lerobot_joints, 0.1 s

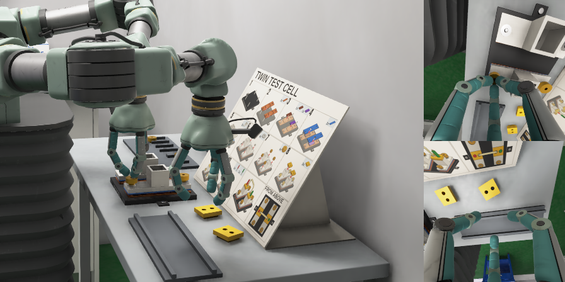R joints 113 70 -113 115 -116 103 -40, 411 -379 100, 0 1 -100, -61 -79 -1, 55, tips 0 -35 146, 31 17 147, -31 18 147. L joints 104 -8 -104 105 -105 85 128, 332 -126 68, 0 0 -100, 74 68 0, 7, tips 0 11 147, 10 -6 147, -10 -6 147. Torso joints 333. Base. Camera 10 -1537 535, 32 91 -27, 95 -32 4
{"right_j1.pos": 113.1, "right_j2.pos": 69.5, "right_j3.pos": -113.0, "right_j4.pos": 115.4, "right_j5.pos": -115.6, "right_j6.pos": 102.8, "right_j7.pos": -40.2, "right_grip.pos": 38, "right_thumb_x.pos": 0.0, "right_thumb_y.pos": -35.3, "right_thumb_z.pos": 146.4, "right_index_x.pos": 30.6, "right_index_y.pos": 17.4, "right_index_z.pos": 146.7, "right_middle_x.pos": -30.9, "right_middle_y.pos": 17.8, "right_middle_z.pos": 146.8, "left_j1.pos": 104.4, "left_j2.pos": -7.9, "left_j3.pos": -103.6, "left_j4.pos": 105.1, "left_j5.pos": -104.5, "left_j6.pos": 84.7, "left_j7.pos": 127.9, "left_grip.pos": 5, "left_thumb_x.pos": 0.0, "left_thumb_y.pos": 11.1, "left_thumb_z.pos": 146.8, "left_index_x.pos": 9.8, "left_index_y.pos": -5.7, "left_index_z.pos": 146.6, "left_middle_x.pos": -9.8, "left_middle_y.pos": -5.8, "left_middle_z.pos": 146.8, "t1.pos": 333.2, "forward.pos": 0.0, "left.pos": 0.0, "turn_left.pos": 0.0}

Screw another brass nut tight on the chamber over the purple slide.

{"right_j1.pos": 113.1, "right_j2.pos": 69.5, "right_j3.pos": -113.0, "right_j4.pos": 115.4, "right_j5.pos": -115.6, "right_j6.pos": 102.8, "right_j7.pos": -40.2, "right_grip.pos": 39, "right_thumb_x.pos": 0.0, "right_thumb_y.pos": -35.3, "right_thumb_z.pos": 146.9, "right_index_x.pos": 30.3, "right_index_y.pos": 17.3, "right_index_z.pos": 147.0, "right_middle_x.pos": -30.8, "right_middle_y.pos": 17.6, "right_middle_z.pos": 147.3, "left_j1.pos": 102.3, "left_j2.pos": -7.4, "left_j3.pos": -101.9, "left_j4.pos": 105.2, "left_j5.pos": -107.5, "left_j6.pos": 88.0, "left_j7.pos": 159.6, "left_grip.pos": 5, "left_thumb_x.pos": 0.0, "left_thumb_y.pos": 11.3, "left_thumb_z.pos": 147.2, "left_index_x.pos": 10.0, "left_index_y.pos": -5.7, "left_index_z.pos": 146.5, "left_middle_x.pos": -9.7, "left_middle_y.pos": -5.6, "left_middle_z.pos": 146.8, "t1.pos": 333.2, "forward.pos": 0.0, "left.pos": 0.0, "turn_left.pos": 0.0}
